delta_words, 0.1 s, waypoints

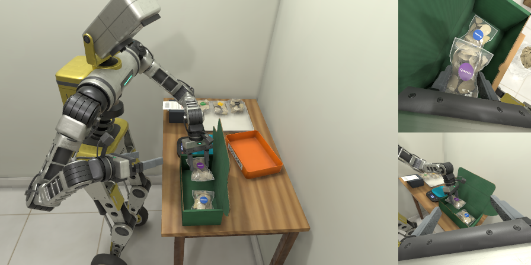R -116 629 636, 72 29 63, 69 -41 -59, 110. L 58 862 841, 14 93 -35, -93 0 -37, 55. Base. Camera 971, 4 63 77, 100 -7 0

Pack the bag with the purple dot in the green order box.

R left 1 L right 3 down 48 away 1 ccw 1 close 1 B500500500
